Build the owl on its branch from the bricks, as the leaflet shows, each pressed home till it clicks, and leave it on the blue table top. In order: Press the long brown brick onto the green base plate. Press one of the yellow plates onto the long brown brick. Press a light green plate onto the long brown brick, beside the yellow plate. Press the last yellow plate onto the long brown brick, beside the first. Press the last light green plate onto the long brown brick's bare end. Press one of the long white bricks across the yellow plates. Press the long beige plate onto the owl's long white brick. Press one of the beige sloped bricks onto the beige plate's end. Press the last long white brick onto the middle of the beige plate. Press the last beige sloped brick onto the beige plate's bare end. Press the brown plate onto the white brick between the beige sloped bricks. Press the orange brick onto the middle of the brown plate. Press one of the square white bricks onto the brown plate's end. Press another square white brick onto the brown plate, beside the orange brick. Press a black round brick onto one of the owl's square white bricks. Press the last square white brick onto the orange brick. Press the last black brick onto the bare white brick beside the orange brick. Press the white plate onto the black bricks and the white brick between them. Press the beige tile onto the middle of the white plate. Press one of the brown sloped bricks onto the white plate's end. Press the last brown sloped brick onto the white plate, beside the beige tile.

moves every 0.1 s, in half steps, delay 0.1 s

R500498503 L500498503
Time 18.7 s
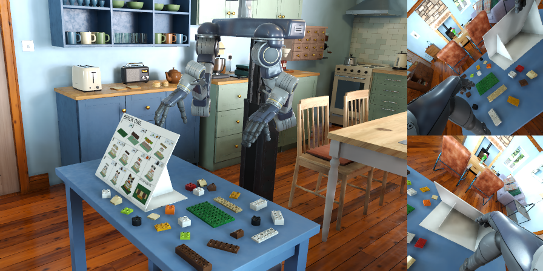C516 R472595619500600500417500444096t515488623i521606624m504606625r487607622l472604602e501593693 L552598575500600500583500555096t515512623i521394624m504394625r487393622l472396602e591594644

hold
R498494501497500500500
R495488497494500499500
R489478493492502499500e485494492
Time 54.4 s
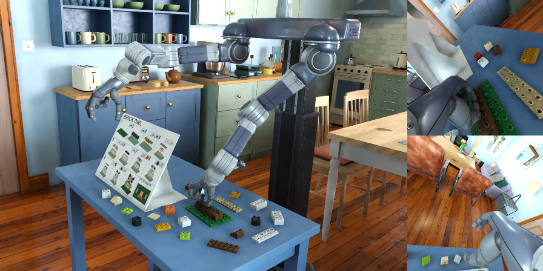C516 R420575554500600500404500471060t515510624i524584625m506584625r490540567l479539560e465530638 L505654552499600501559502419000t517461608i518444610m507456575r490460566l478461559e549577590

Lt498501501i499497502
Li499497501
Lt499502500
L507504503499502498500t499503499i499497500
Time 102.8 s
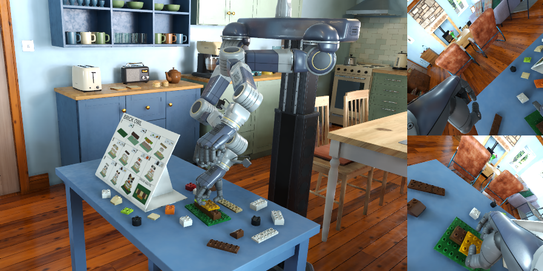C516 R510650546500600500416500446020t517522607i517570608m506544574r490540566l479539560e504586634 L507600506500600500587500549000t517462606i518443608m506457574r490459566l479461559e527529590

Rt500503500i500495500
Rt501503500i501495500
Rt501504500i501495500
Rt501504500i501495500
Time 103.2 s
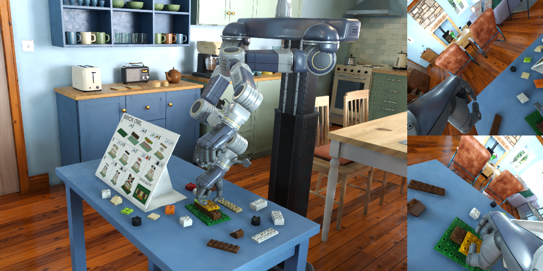C516 R510650546500600500416500446013t517526607i518564608m506544574r490540566l479539560e504586634 L507600506500600500587500549000t517462606i518443608m506457574r490459566l479461559e527529590

Rt500504500i500495500
Rt500503500i500495500
Rt500504500
Rt500504500
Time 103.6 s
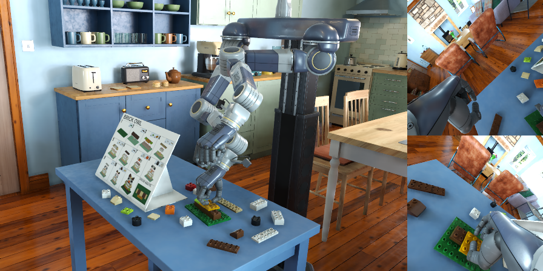C516 R510650546500600500416500446005t518530607i518558608m507544574r490540566l479539560e504586634 L507600506500600500587500549000t517462606i518443608m506457574r490459566l479461559e527529590

Rt500504500
Rt500504500i500499500
Rt500504500
Rt500501499i500497499
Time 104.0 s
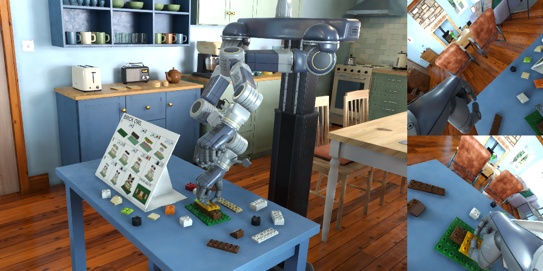C516 R510650546500600500416500446000t518535607i518557608m507544574r490540566l479539560e504586634 L507600506500600500587500549000t517462606i518443608m506457574r490459566l479461559e527529590

R500500500t500505496i501493496m500500497r500500498l500501498
R500506500t500500499i500499499m499500500r499500500l500501500
R501514502t500500501i500503501m500500501r500500501
R502518503i499504502l500500501
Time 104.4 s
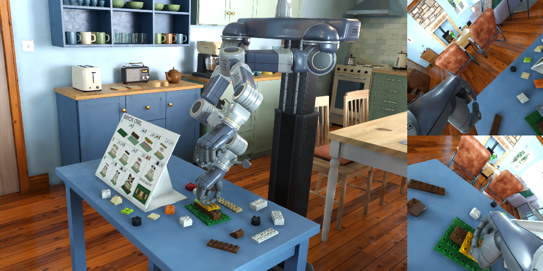C516 R509651546500600500416500446000t518538605i519553606m506544573r490540565l478540559e504586634 L507600506500600500587500549000t517462606i518443608m506457574r490459566l479461559e527529590

R501518502
R501520502
R502524503
R502526503i499502503
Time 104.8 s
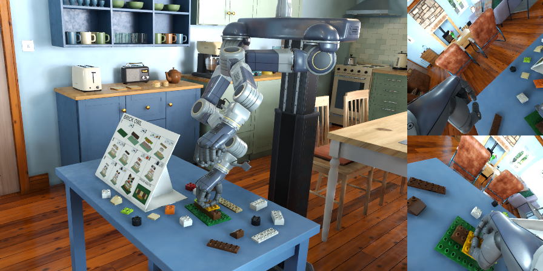C516 R509653546499600499416499446000t517538605i519555606m507544574r490540566l478540560e505586633 L507599507500600500587500549000t517462606i518443608m506457574r490459566l479461559e527529590

R502528503t501501501i500500502m500500499
Rt501505499i500497500m500500497r500500497l501500498
Rt502509497i501493498
Rt501509497i501494499m500500497r500500497l501500497
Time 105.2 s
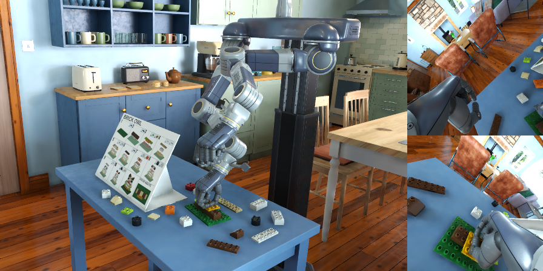C516 R509653545499600499416499446000t518540603i520553603m507544572r490540564l479540558e505586633 L507600507500600500587500549000t517462606i518443608m506457574r490459566l479461559e527529589

Rt501506499i500497501m500500497r500500497
R506524505t501502501i500500503m500500497l500500498
R506528505t500500501i499501503m500500497r500501498l500501498
R506530505
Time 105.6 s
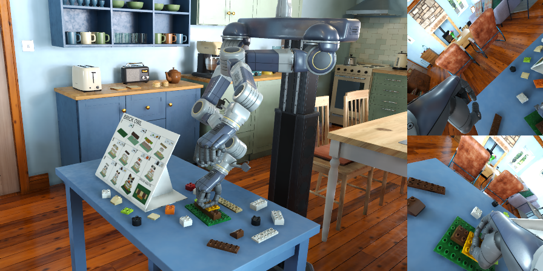C516 R509653545499600498416498446000t518540603i520552603m507544569r491540561l479540556e505586633 L507600507500600500587500549000t517462606i518443608m506457574r490459566l479461559e527529589

R506530505m500500501r499501500l500500501
R506528505
R506516505r500500501
R506502505
R506488505m500500501e493494497
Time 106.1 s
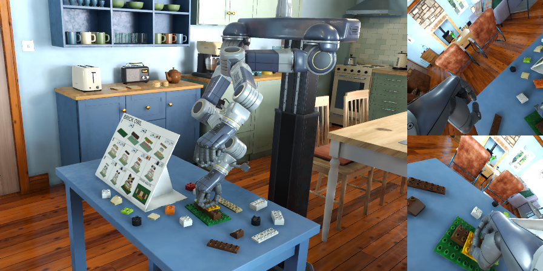C516 R509653545499600498416498446000t517539603i520552602m507544569r490541561l479540556e505586633 L507600507500600500587500549000t517462606i518443608m506457574r490459566l479461559e527529589

R506478505t501501501r500500501
R505480504t500498502i499503502m499500502r500500502l500500502
R502490503t500498502i499503502m499500502
Rm500500502r500500502
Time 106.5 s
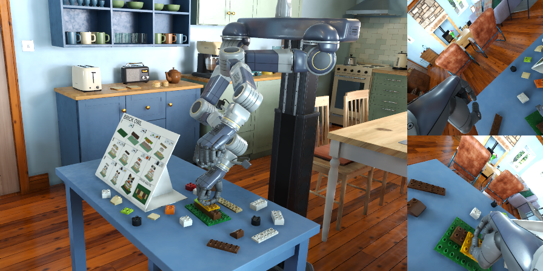C516 R510650546500600500416500446000t518539605i519554606m507544570r490541563l479540557e504586634 L507600506500600500587500549000t517462606i518443608m506457574r490459566l479461559e527529590

Rm500500502r500500502l500500501
R501498502t500495500i499504500m500500502
R501482502t500487500i499513500m500500502r500499501
R501466502t499484500i498517500r500499501l501499501
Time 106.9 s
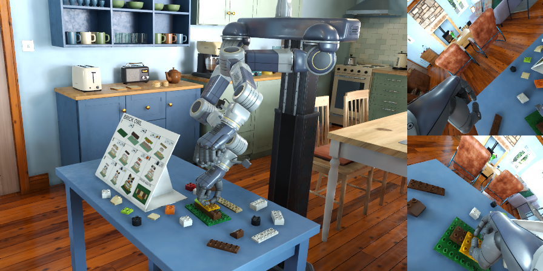C516 R509650546500600500416500446000t517537606i518557608m506544573r490541565l478540559e504586634 L507600506500600500587500549000t517462606i518443608m506457574r490459566l479461559e527529590

R501454502t499489501
R501452502t499494500
R501466502
R503482501
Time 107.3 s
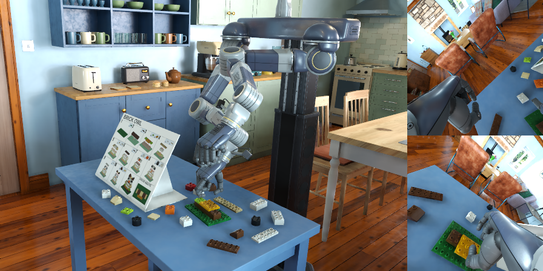C516 R509641546500600500416500446022t516521607i516574608m506544574r490540566l479539559e503585634 L507600506500600500587500549000t517462606i518443608m506457574r490459566l479461559e527529590

R503492501t500499500
hold
R501498502500502500500
hold
